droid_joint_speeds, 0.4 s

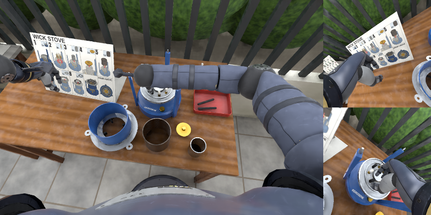R joints 65 13 -90 90 28 -88 95, 550 2 171, 0 -1 -100, 97 -26 0, 12, tips 15 28 125, 15 66 125, 6 43 74, -10 40 66, -22 39 59. L joints 67 75 -81 111 54 -52 47, 530 360 254, -1 0 -100, -100 0 1, 12, tips 15 -28 124, 15 -66 125, 6 -44 74, -10 -40 66, -21 -39 60. Torso joints 783. Base. Head -5 60. Camera 117 -6 737, 50 -4 -87, -9 -100 0

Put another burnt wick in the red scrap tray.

[-0.06, -0.01, -0.03, -0.06, -0.06, 0.06, 0.01, 0.99, -0.001, 0.023, 0.000, 0.001, -0.020, 0.001, 0.000, 0.000, 0.000, 0.000, 0.000, 0.000, 0.000, 0.000, 0.000, 0.00, 0.00, 0.00, 0.00, 0.00, 0.00, 0.00, 0.88, 0.000, 0.000, 0.000, 0.000, 0.000, 0.000, 0.000, 0.000, 0.000, 0.000, 0.000, 0.000, 0.000, 0.000, 0.000, 0.000, 0.000, 0.000, 0.000, 0.00, 0.00]
